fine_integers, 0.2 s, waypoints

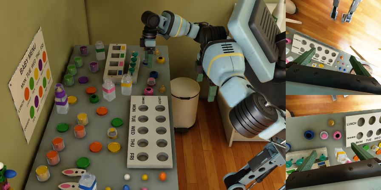R 475 -512 158, 9 20 -98, 9 97 21, 110. L 361 -55 321, 0 0 -100, 0 100 0, 110. Base. Camera 763 823 1050, -15 -76 -63, -98 19 0
47455,-51221,15807,1577,30451,3150,11000,36110,-5518,32115,16,-31410,-1,11000,0,0,0

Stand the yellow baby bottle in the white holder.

50177,-51513,15216,1207,30761,2696,11000,36117,-5497,32076,17,-31400,1,11000,-1,0,0
